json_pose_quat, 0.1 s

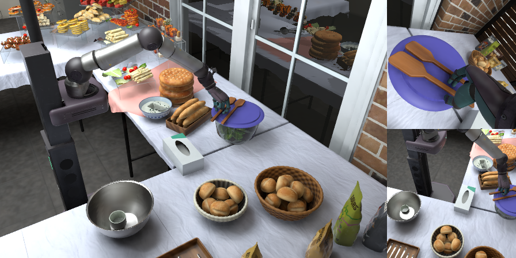R 683 -219 184, 0 0 -100, 49 -87 0, 30, tips 15 25 125, 24 70 126, 6 69 125, -10 40 66, -22 39 60. Camera -225 -1435 1128, 43 70 -58, 85 -52 0
{"arm": {"position": [0.683, -0.219, 0.184], "rotation": [0.002, -0.967, -0.253, -0.001], "gripper": 0.030, "thumb": [0.015, 0.025, 0.125], "index": [0.024, 0.070, 0.126], "middle": [0.006, 0.069, 0.125], "ring": [-0.010, 0.040, 0.066], "little": [-0.022, 0.039, 0.060]}}

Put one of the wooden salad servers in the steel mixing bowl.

{"arm": {"position": [0.683, -0.218, 0.182], "rotation": [0.003, -0.967, -0.253, 0.000], "gripper": 0.022, "thumb": [0.015, 0.026, 0.125], "index": [0.024, 0.063, 0.125], "middle": [0.006, 0.064, 0.125], "ring": [-0.010, 0.040, 0.067], "little": [-0.021, 0.038, 0.060]}}
